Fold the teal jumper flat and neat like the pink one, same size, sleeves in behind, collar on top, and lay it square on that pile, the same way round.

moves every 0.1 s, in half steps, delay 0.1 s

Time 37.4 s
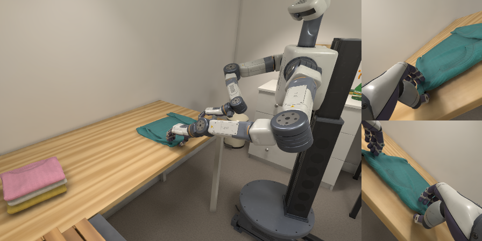C525 R536624512464592514414461533033t515523624i521570626m504571625r488571621l472573609e584564576 L498624467470592525570539441033t515477624i521429625m504430625r488429622l472427609e582565382

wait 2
R502500499 L501500497
hold
R502500499 L502498499
R503498498 L503498498
L503498498
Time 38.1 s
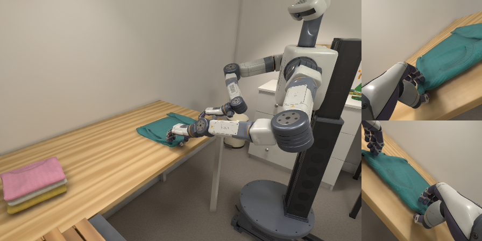C525 R537624512464592514414461533033t515523624i521570626m504571625r488571621l472573609e584564576 L498624467470592525570539441032t515477624i521429625m504430625r488429622l472427609e582564381

R502490496 L503492498
R504482495e500498500 L503482498
R508468494499500498500e503502508 L508468494499500498500
R510456493e504504509 L511454491
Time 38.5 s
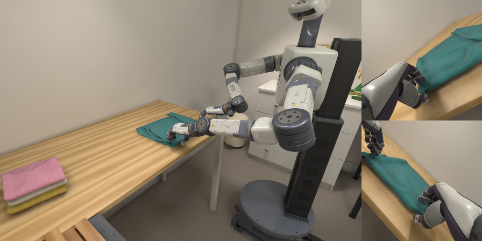C525 R537621511464592514414461533033t515523624i521570626m504571625r488571621l472573609e584564576 L499621466470592525570539441032t515477624i521429625m504430625r488429622l472427609e582561380

R506444494497498492500e504504514 L508444490494496494500
R501438497495496484500e504496521 L506438491489492488500
R498436501495494482500e495462522 L503434491487492484500
R497434502495494482500e488428518 L501434490487492484500
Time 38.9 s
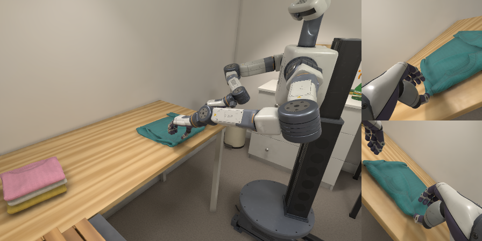C525 R539609510471595511411469532033t515523624i521570626m504571625r488571621l472573609e584560580 L501609463475595519575531442032t515477624i521429625m504430625r488429622l472427609e582552378

R499438498493496483500e488418511 L499440491490494485500
R499440498495496484500e493428512 L496444491491494487500
R498452501496496486500e499452513 L494454492491494489500
R497464502495498489500e501474509 L494464494492496491500
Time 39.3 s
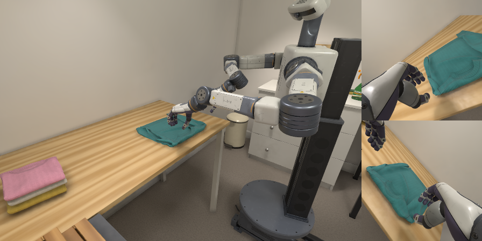C525 R539596510482598506406481530033t515523624i521570626m504571625r488571621l472573609e582546582 L501596461485598511580519444032t515477624i521429625m504430625r488429622l472427609e581551379

R498480501e501488504 L496478498497498495500
hold
hold
hold
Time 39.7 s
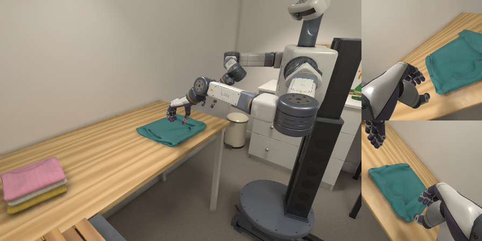C525 R539593510486599504406485530033t515523624i521570626m504571625r488571621l472573609e582544583 L500593460488599508582515444032t515477624i521429625m504430625r488429622l472427609e580551380

hold
R500508500e500506500 L500508500e498506501
R500522500e500520500 L500524500e498522501
R499538498e500538500 L498540501e498538501
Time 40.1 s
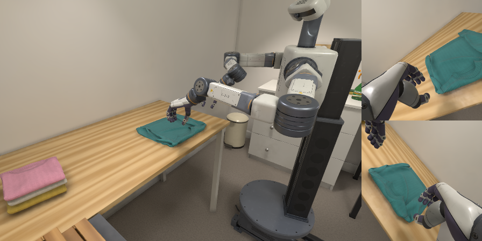C525 R539595510486599504406485530033t515523624i521570626m504571625r488571621l472573609e582546583 L501595460488599508582515444032t515477624i521429625m504430625r488429622l472427609e580553380

R497548499e500546500 L498548501e498544501
R498554501e500548500 L500552500e500546500
R501550502e501546502 L500550500e500546500
R502542499e500544500 L500542500e500544500
